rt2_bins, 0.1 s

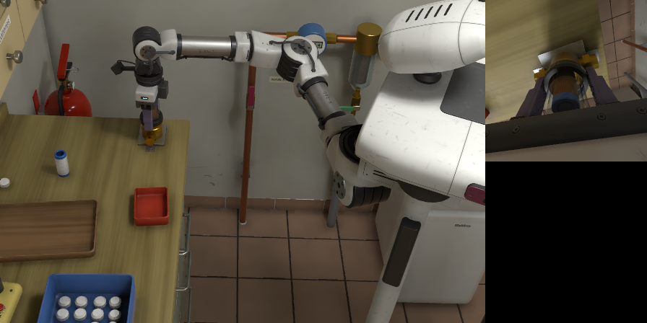R 810 -69 62, 1 0 -100, 32 -95 1, 58. Base. Camera 95 1059 1142, 28 -68 -68, -91 -41 4

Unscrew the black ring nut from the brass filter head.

0 128 128 128 128 128 128 93 128 128 128
